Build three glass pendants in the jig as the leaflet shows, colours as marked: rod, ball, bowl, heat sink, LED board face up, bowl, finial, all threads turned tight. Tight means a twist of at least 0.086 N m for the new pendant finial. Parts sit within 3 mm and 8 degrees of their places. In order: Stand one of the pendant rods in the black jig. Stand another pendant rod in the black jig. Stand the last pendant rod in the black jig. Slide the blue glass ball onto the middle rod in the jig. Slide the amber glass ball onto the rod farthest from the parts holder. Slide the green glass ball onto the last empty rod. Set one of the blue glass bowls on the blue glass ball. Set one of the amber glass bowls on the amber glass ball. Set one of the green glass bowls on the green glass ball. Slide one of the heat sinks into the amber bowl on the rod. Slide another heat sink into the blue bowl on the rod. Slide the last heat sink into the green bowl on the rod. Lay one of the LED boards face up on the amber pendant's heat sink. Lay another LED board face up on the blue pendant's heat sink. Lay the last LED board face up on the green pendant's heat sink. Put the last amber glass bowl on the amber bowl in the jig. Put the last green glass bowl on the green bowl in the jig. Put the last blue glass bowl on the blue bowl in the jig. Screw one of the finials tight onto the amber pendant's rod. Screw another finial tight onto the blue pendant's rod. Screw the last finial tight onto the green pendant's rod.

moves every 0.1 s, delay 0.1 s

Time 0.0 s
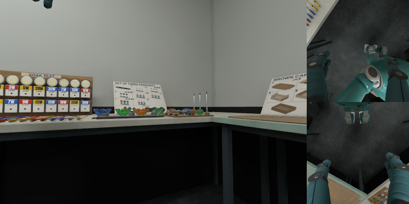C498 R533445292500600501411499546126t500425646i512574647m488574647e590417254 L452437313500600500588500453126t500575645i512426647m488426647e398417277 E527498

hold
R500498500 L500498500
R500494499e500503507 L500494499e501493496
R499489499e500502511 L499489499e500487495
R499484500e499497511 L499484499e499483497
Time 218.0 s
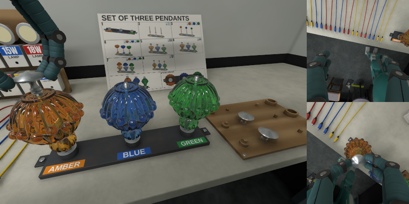C532 R456515293500600500563500578029t500477645i512523646m488523646e529444302 L393488254500600499593500537126t500575645i512426647m488426647e382423181 E482532

R500501501500533500500e498493497
R500501500500518500500
hold
hold
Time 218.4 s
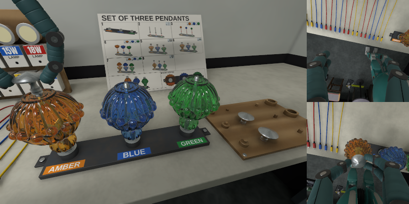C532 R456515293500600500589500546029t500477645i512523646m488523646e528441301 L393488254500600499593500537126t500575645i512426647m488426647e382423181 E482532

hold
Rt500505499i500497499m500496499
Rt500501500i500499500m500499500
Rt500498500i500501500m500502500
R500501500500496500500t500497500i500503500m500503500
R500501500500486500500t500496500i500504500m500504500
R500500500500475500500t500496500i500505500m500505500
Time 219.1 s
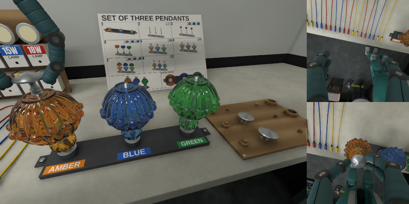C532 R456515293500600500587500550034t500474645i512525646m488525646e528441301 L393488254500600499593500537126t500575645i512426647m488426647e382423181 E482532

R500499500500462500500
R500499500500451500500t500498500
R500499500500446500500e501506502
R500499499500444500500t500499500
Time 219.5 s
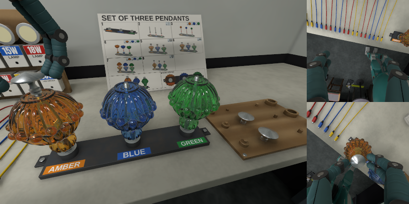C532 R456515293500600500543500590041t500470645i512529646m488529647e529444302 L393488254500600499593500537126t500575645i512426647m488426647e382423181 E482532

R500499500500444500500
R500500500499444500500e501507502
R500500500499445500500
R500500500500445500500
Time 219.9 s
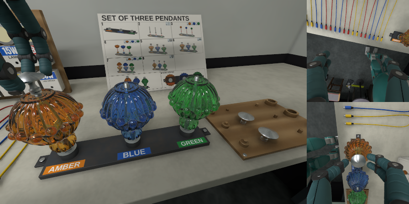C532 R456514293500600500462500593042t500470645i512529646m488529647e529447303 L393488254500600499593500537126t500575645i512426647m488426647e382423181 E482532

R501500501500445500500
R501500501500444500500e502505502
R501500501500445500500
R500500500500445500500
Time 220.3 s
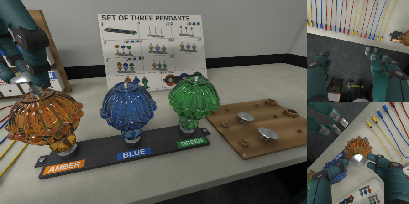C532 R456514293500600500407500536042t500470645i512529646m488529647e530450304 L393488254500600499593500537126t500575645i512426647m488426647e382423181 E482532

R500500500499444500500e501505501
R500500501499444500500
R500500501500445500500
R499501501500444501500
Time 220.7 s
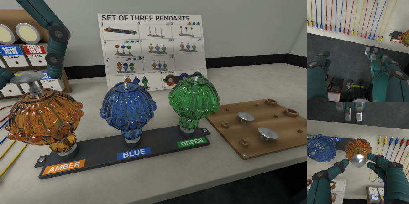C532 R456514293500600500410500456042t500470645i512529646m488529647e530453304 L393488254500600499593500537126t500575645i512426647m488426647e382423181 E482532

R499500501500445501500e500503500
R499500501500444500500
R499500500500444500500 L500500500
R500501499500444500500
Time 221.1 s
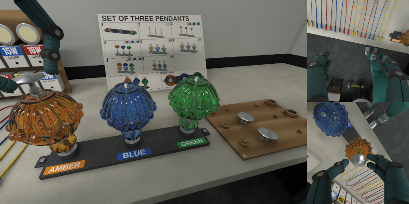C532 R456515294500600500472500404042t500470645i512529646m488529647e530455304 L393488254500600499593500537126t500575645i512426647m488426647e382423181 E482532

R499500500500445500500e499501500
R499500500500445500500
R499500500500445500500
R499500500500445500500
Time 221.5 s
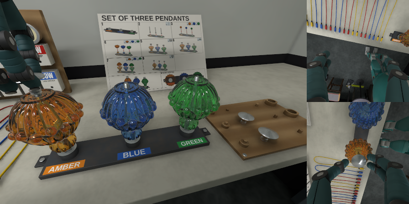C532 R456514294500600500551500414042t500470645i512529646m488529647e529457304 L393488254500600499593500537126t500575645i512426647m488426647e382423181 E482532

R500500500500445500500e500501500
R500500499500446501500
R500499499500455501500
R500500500500467500500
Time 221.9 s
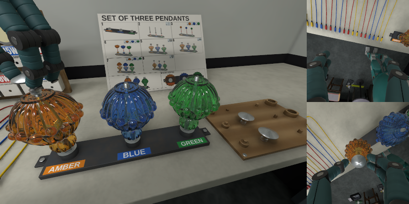C532 R456514293500600500597500476042t500470645i512529646m488529647e529458305 L393488254500600499593500537126t500575645i512426647m488426647e382423181 E482532

R500500500500482500500
hold
hold
Rt500504500i500496500m500496500
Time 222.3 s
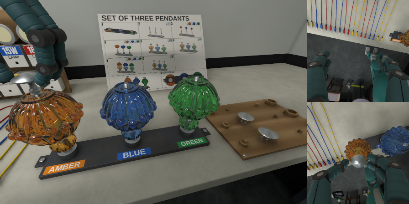C532 R455514293500600500600500498042t500470645i512529646m488529647e529459305 L393488254500600499593500537126t500575645i512426647m488426647e382423181 E482532

Rt500512500i500489500m500488500
R500500500500501500500t500512500i500489500m500488500
R500500500500503500500t500502500i500499500m500499500
R500501500500513500500t500503498i500499499m500498498
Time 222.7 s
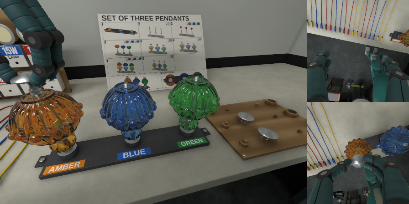C532 R455514293500600500600500497030t500476646i512523647m488523648e529459305 L393488254500600499593500537126t500575645i512426647m488426647e382423181 E482532

R500501501500524499500t500507496i500496498m500495497e499496500
R500500501500538499500t500509497i500494498m500492498
R500500501500550500500
R500500500500555500500t500509498i500494499
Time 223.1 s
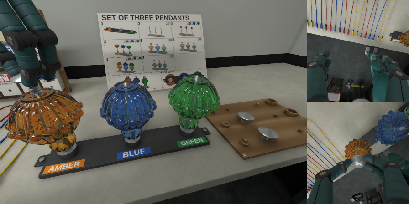C532 R456514294500600500589500455029t500477645i512523646m488524646e529458305 L393488254500600499593500537126t500575645i512426647m488426647e382423181 E482532

R501500500500556500500m500492498e501495499
R501500500500555500500
R501500500501555500500
R501501500500556499500
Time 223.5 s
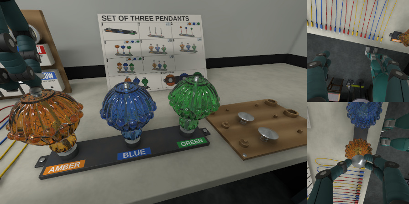C532 R456515294500600500528500404029t500477645i512523646m488524647e530457305 L393488254500600499593500537126t500575645i512426647m488426647e382423181 E482532

R500500500500556500500e500494499
R500500500500556500500
R501500499500556500500
R501501499500555500500e500495500
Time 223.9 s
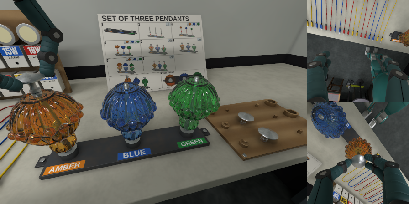C532 R456515294500600500448500414029t500477645i512523646m488524647e530455304 L393488254500600499593500537126t500575645i512426647m488426647e382423181 E482532

R500500499500556500500
R500500500500555500500
R500500500500556499500e499494499
R500501499500556499500
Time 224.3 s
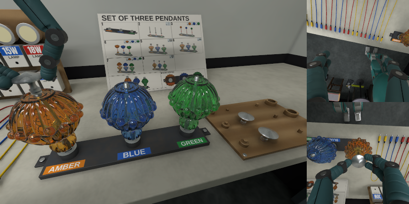C532 R456514293500600500402500479029t500477645i512523646m488524647e530453304 L393488254500600499593500537126t500575645i512426647m488426647e382423181 E482532

R500501499500556500500
R500500500500555500500e500494498
R500500500500556500500
R499501500501556500500
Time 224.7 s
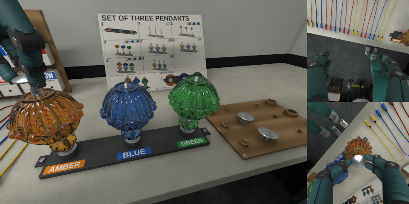C532 R456515293500600500419500558029t500477645i512523646m488524647e530451304 L393488254500600499593500537126t500575645i512426647m488426647e382423181 E482532

R499501500500555500500e498493498
R499500500500555500500
R500501500500556500500
R499501500500555500500e498492498
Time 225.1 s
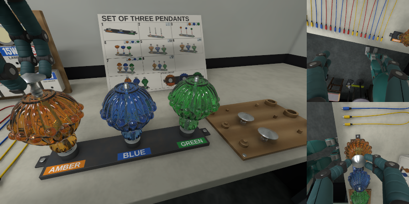C532 R456515293500600500488500599029t500477645i512523646m488524646e529448303 L393488254500600499593500537126t500575645i512426647m488426647e382423181 E482532

R499501501500555499500
R500501501500556499500
R500500501501554500500
R500501501501544500500e499491497
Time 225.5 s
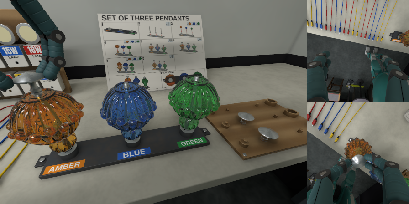C532 R455515293500600500564500577029t500477645i512523646m488524646e529444302 L393488254500600499593500537126t500575645i512426647m488426647e382423181 E482532

R500501500500532500500
R500501500500518500500
hold
hold
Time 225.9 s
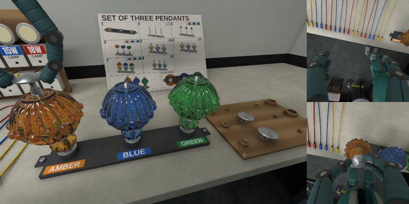C532 R455515293500600500589500546029t500477645i512523646m488524646e528442301 L393488254500600499593500537126t500575645i512426647m488426647e382423181 E482532

Rt500506498i500495498m500494498
Rt500502500i500498500m500498500
Rt500499500i500501500m500501500
R500500500500496500500t500498500i500503500m500502500
R500500500500487500500t500497500i500504500m500504500
R500500500500475500500t500496500i500505500m500505500
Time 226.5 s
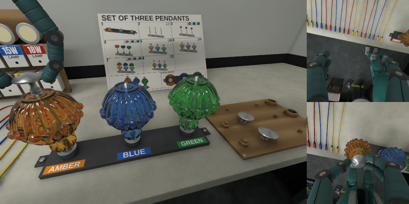C532 R455515293500600500587500549033t500475645i512524646m488525647e528442301 L393488254500600499593500537126t500575645i512426647m488426647e382423181 E482532

R500500499500461500500t500495500m500504500
R500501499500450500500i500503500e501507502
R500500499500446500500t500498500
R501500499500444500500
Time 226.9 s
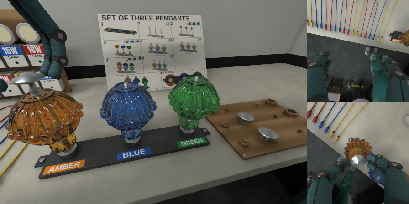C532 R455515293500600500543500590042t500470646i512529647m488529647e529445302 L393488254500600499593500537126t500575645i512426647m488426647e382423181 E482532

R501501500499444500500
R501500500499445500500e501506502
R500500500500444500500
R501499500500444500500
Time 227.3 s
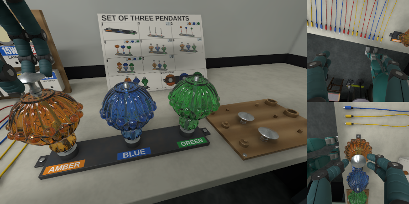C532 R456515293500600500463500593043t500469646i512529647m488530647e529448303 L393488254500600499593500537126t500575645i512426647m488426647e382423181 E482532

R501500500500444500500e501506502
R500500501500444501500
R500500501500444500500
R501500501500445500500e500505501
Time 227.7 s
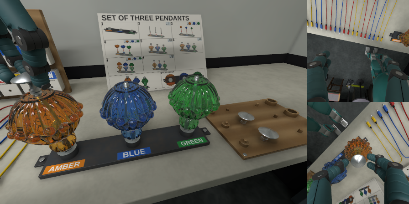C532 R456514293500600500406500535043t500469646i512529647m488530647e530451304 L393488254500600499593500537126t500575645i512426647m488426647e382423181 E482532

R500501501500445500500
R500500500500444500500
R500500500499444500500e500504500
R500500501499444500500
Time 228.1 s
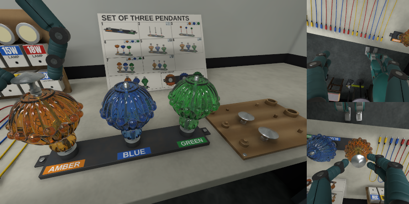C532 R456515293500600500410500456043t500469646i512529647m488530647e530454304 L393488254500600499593500537126t500575645i512426647m488426647e382423181 E482532

R499500501500444500500
R499501500500445500500
R499500500500444500500e499502500
R499500500500444500500
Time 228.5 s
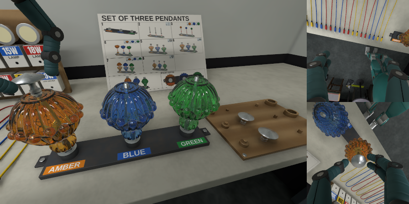C532 R456515294500600500472500404043t500469646i512529647m488530647e530456304 L393488254500600499593500537126t500575645i512426647m488426647e382423181 E482532

R499500500500444501500
R499500500500445500500
R500500500500444500500e499501500
R499500500500444500500
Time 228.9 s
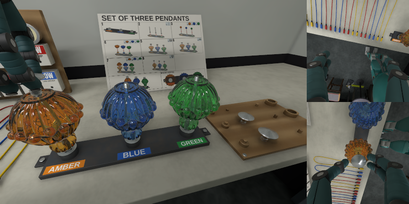C532 R456515294500600500552500414043t500469646i512529647m488530647e529458305 L393488254500600499593500537126t500575645i512426647m488426647e382423181 E482532

R499500500500445500500
R500500499500447500500
R500500499500456500500
R500500500500467500500e500499500
